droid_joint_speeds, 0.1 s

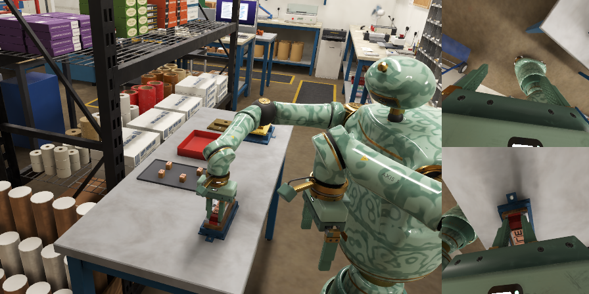R joints 103 9 -101 72 -114 97 -37, 560 -26 64, 1 0 -100, 93 -36 0, 25. L joints 153 66 -120 123 156 -117 92, 382 304 246, 0 0 -100, 0 -100 0, 110. Torso joints 266. Base. Camera 637 848 721, -8 -90 -44, -100 7 6

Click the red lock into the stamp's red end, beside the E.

[-0.01, -0.02, 0.00, -0.04, 0.00, -0.01, -0.02, 1.00, -0.01, -0.01, 0.00, -0.01, -0.01, 0.01, -0.01, 0.00, 0.000, 0.000, 0.000, 0.00]
